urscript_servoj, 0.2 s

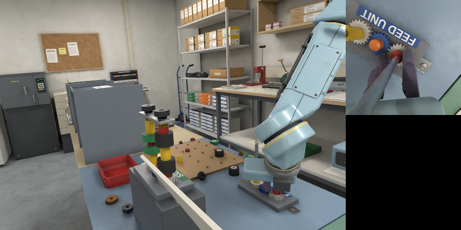R joints -8 51 -5 91 -35 75 -49, 553 -12 38, -38 -31 -87, -64 76 1, 22. Torso joints 534. Camera 981 324 344, -42 -88 -22, -89 45 -8
servoj([-0.1386, 0.8816, -0.0868, 1.5889, -0.6117, 1.3163, -0.8475])
rq_move(177)
set_torso([0.534])

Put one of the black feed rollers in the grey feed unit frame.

servoj([-0.1441, 0.8758, -0.0864, 1.5729, -0.6171, 1.3440, -0.8587])
